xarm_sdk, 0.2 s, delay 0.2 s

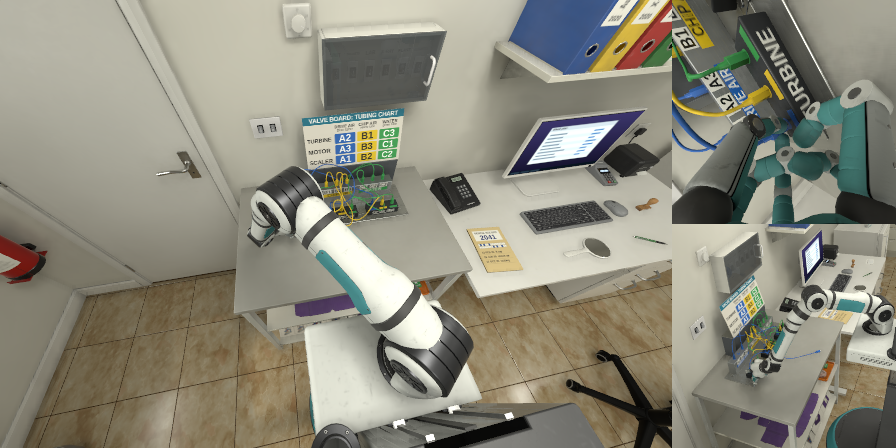R 688 253 895, 72 -30 -63, 19 95 -24, 16, tips 0 -8 146, 26 -8 108, 16 21 108, -9 9 145, 20 7 93. Base. Camera 13 175 1732, 58 -12 -81, -20 -98 0
arm.set_servo_cartesian([688.3, 252.8, 895.4, -159.3, 47.9, -175.7])
arm.set_gripper_position(84)
arm.move_thumb(0.0, -8.1, 145.7)
arm.move_index(25.9, -8.5, 108.4)
arm.move_middle(16.1, 21.4, 107.8)
arm.move_ring(-8.9, 8.9, 145.0)
arm.move_little(20.5, 6.9, 92.6)
base.move(0.0, 0.0, 0.0)

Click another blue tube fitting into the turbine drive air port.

arm.set_servo_cartesian([688.6, 250.8, 888.0, -158.4, 47.2, -171.0])
arm.set_gripper_position(70)
arm.move_thumb(0.0, 12.3, 130.3)
arm.move_index(26.0, -8.2, 108.5)
arm.move_middle(16.1, 21.5, 107.7)
arm.move_ring(1.5, -4.8, 134.4)
arm.move_little(19.9, 6.5, 93.7)
base.move(0.1, 0.1, 0.0)
